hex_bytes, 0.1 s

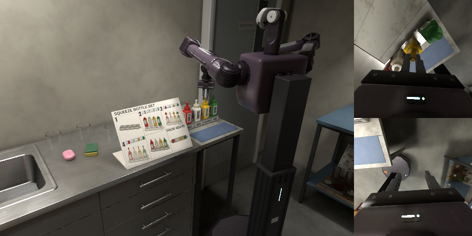R 551 543 1685, 0 100 0, 79 0 61, 64. L 202 564 1671, 0 100 0, 97 0 -22, 13. Base. Camera 751, 1 39 92, 100 -1 0

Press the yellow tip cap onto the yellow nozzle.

8008008008008008006AC8047FE7D280880D7FDC2C800800800
